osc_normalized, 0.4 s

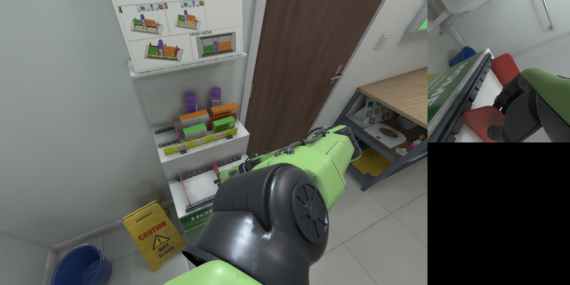R 245 -462 882, 39 -22 -89, 64 76 9, 18, tips 15 30 125, 23 64 125, 6 64 125, -10 40 65. Base. Head -62 48. Camera 87 -70 1624, 32 -59 -74, -88 -47 0

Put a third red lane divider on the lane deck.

[0.006, -0.005, 0.093, 0.000, 0.000, 0.000, 0.61, 0.000, 0.000, 0.000, 0.000, 0.000, 0.000, 0.000, 0.000, 0.000, 0.000, 0.000, 0.007, 0.000, 0.000, 0.000, 0.000, 0.000]
